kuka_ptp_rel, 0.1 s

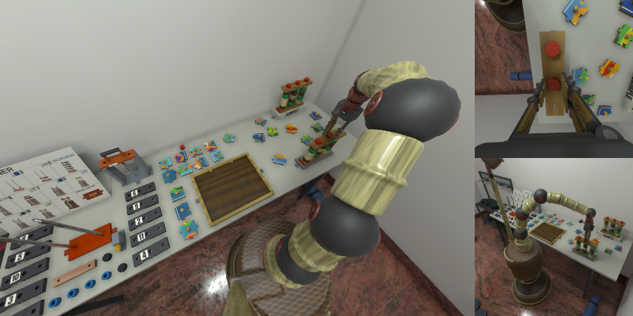R joints 38 15 23 78 0 64 33, 518 -383 218, 0 0 -100, 95 32 0, 30. Torso joints 84. Base. Head -9 56. Camera 47 178 823, 55 -9 -83, -16 -99 0

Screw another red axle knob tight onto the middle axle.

PTP_REL {A1 -0.10, A2 0.03, A3 -0.02, A4 -0.02, A5 -0.24, A6 0.08, A7 9.30}
GRIP(22.2)
